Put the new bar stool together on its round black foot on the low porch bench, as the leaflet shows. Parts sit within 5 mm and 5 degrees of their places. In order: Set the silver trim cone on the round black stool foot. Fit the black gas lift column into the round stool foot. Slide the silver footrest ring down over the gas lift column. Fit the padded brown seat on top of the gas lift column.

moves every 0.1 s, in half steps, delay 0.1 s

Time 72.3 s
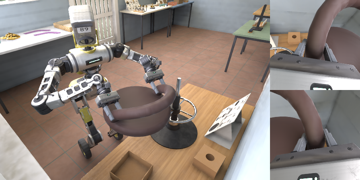C534 R473642399548554431429478433052e381630414 L533642451540555427413498451052e531646551

hold
R497488504
L499490504
R497482504e500492500 L497484504e498494498
R497470504e500480500 L497472504e498484498
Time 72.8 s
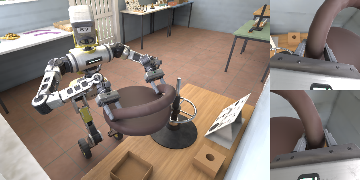C534 R474641399548553430428478434052e381630414 L533641451540555427413498452052e531646551

R497458504e500466500 L497460506e500468500
R497448506e500456498 L497450506e502456500
R497440504e500448498 L497442504e505450497
R495442503e500452498 L497442504e503452496
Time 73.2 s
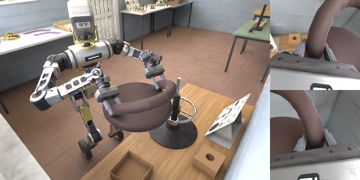C534 R474634399548553430429478434052e381623414 L533634451540555427413498451052e531640551

R495446503e500454500 L497446504e502454498
R497450504e500456500 L497450504e502456500
R497450504e500456500 L497452504e502458500
R497454506e500460500 L497456504e500460502
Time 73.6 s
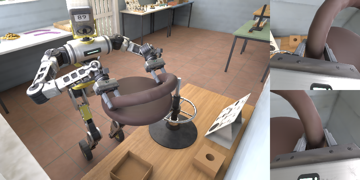C534 R474623399548553430429478434052e382613414 L533623451540555427413498451052e531630550

R495452505e500456500 L497452504e500456502
R497448506e500452500 L497448506e502454500
R497450504e500456500 L497450506e502456500
R497454504e498458500 L497454504e502458500
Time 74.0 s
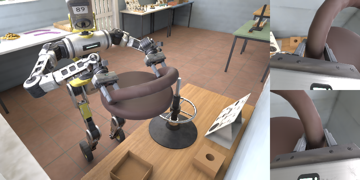C534 R474613399548553430429478434052e382604414 L533613451540555427413498451052e531621550

R495454503e498458500 L497456504e500458500
R495452503e500458500 L497454504e500458502
R495458505e498460500 L497458506e499460504
R497470506e498468500 L497470506e499468504
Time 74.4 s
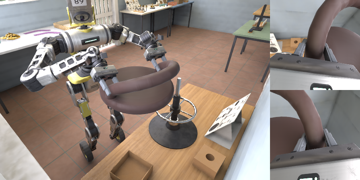C534 R474605399548553430428478434052e382596414 L533605451540555427413498451052e531612550

L497484504
R497490504 L497490504
hold
hold
